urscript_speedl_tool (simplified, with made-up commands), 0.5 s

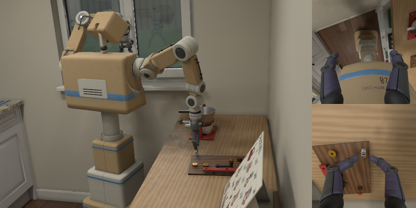R 157 709 1605, 0 100 1, 31 -1 95, 28, tips 0 -23 145, 0 22 146. L -209 361 2141, 0 100 0, 87 0 -48, 126, tips 0 75 146, 0 -74 147. Base. Camera 783, -2 29 96, 100 7 0

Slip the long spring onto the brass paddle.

right: speedl(in_tool([0.001, -0.003, 0.063, 0.01, -0.01, 0.00]), a=5)
right: rq_move(198)
right: set_thumb([0.000, 0.000, 0.000])
right: set_index([0.000, 0.000, 0.000])
left: speedl(in_tool([0.000, 0.001, 0.000, 0.00, 0.00, 0.00]), a=5)
left: rq_move(0)
left: set_thumb([0.000, 0.000, 0.000])
left: set_index([0.000, 0.000, 0.000])
set_base([0.000, 0.000, 0.000])
